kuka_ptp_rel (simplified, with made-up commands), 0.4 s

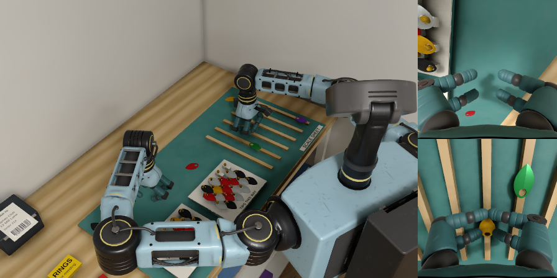R joints 87 11 -90 53 90 -93 -73, 573 -87 17, -9 -4 -100, -43 90 0, 0, tips 19 -5 109, 19 7 109, -19 15 108, -19 -16 109. L joints 102 72 -103 108 -86 86 77, 453 332 52, 2 -3 -100, 75 66 0, 28, tips 18 22 109, 19 -22 110, -19 -21 109, -19 22 109. Torso joints 636. Base. Camera -327 545 1023, 64 -34 -69, -48 -88 -2

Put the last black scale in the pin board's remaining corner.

R: PTP_REL {A1 2.06, A2 -1.03, A3 2.32, A4 9.26, A5 1.20, A6 -3.23, A7 10.42}
L: PTP_REL {A1 -1.17, A2 3.29, A3 0.99, A4 -11.25, A5 -1.43, A6 0.89, A7 22.59}
